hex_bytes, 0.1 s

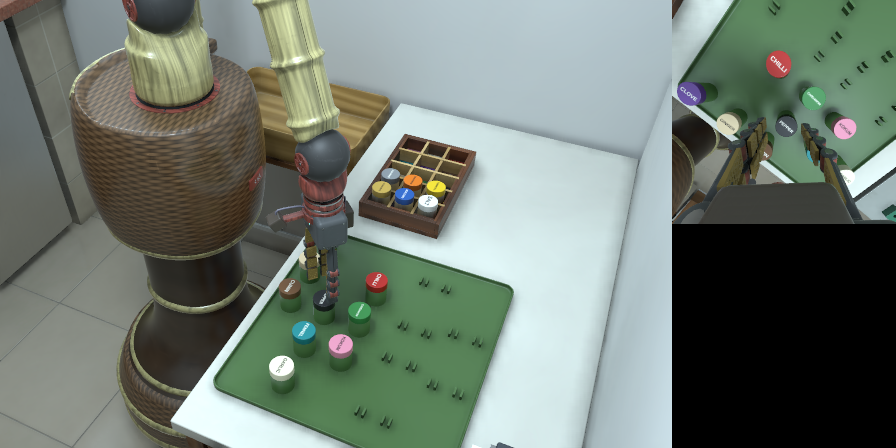R -15 864 820, 1 100 1, 35 1 -94, 55. Camera 1702, 0 66 75, 100 0 0

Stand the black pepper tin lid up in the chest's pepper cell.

7FB80981B800800800945
